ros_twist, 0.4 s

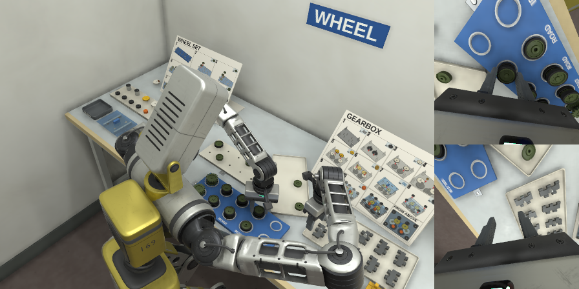R 416 -265 122, 0 0 -100, 100 5 0, 48. L 347 -85 42, 0 0 -100, -72 70 0, 39. Base. Camera -215 -588 1045, 44 59 -68, 80 -60 0

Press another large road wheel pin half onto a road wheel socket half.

right_twist: {linear: {x: 0.000, y: 0.000, z: 0.000}, angular: {x: 0.00, y: 0.00, z: 0.00}}
right_gripper: {position: 0.048}
left_twist: {linear: {x: 0.000, y: 0.000, z: 0.000}, angular: {x: 0.00, y: 0.00, z: 0.00}}
left_gripper: {position: 0.051}
cmd_vel: {linear: {x: 0.000, y: 0.000}, angular: {z: 0.000}}
